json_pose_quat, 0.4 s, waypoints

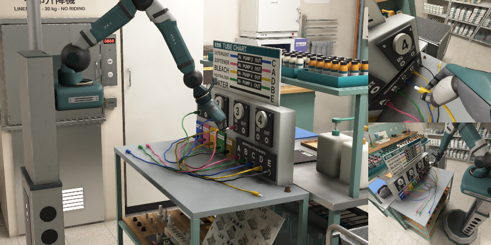R 584 -203 216, 43 43 -79, 14 -90 -41, 2, tips 17 35 124, 16 59 125, 7 45 63. Camera -392 -2022 707, 40 89 -22, 91 -41 0
{"arm": {"position": [0.584, -0.203, 0.216], "rotation": [0.222, -0.947, -0.019, -0.231], "gripper": 0.002, "thumb": [0.017, 0.035, 0.124], "index": [0.016, 0.059, 0.125], "middle": [0.007, 0.045, 0.063]}}

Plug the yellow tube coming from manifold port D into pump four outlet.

{"arm": {"position": [0.628, -0.277, 0.200], "rotation": [0.220, -0.945, 0.041, -0.240], "gripper": 0.000, "thumb": [0.019, 0.062, 0.113], "index": [0.020, 0.033, 0.113]}}
